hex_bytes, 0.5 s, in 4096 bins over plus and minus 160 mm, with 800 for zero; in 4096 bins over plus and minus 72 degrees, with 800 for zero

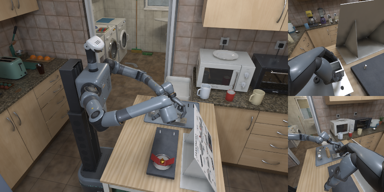R 97 707 853, -43 76 48, 75 1 66, 96, tips 17 -13 122, 29 106 123, 6 107 125, -18 107 121. L 243 910 1079, -11 88 -45, -97 1 25, 33, tips 16 -22 123, 26 -71 125, 6 -72 125, -14 -43 56. Base. Camera 1005, 0 56 83, 100 0 0

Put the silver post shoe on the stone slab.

800800800800800800000800800800800800800800800800800800800D11A0A93C8138017D6CF3800800800800800800800800800800800800800800800
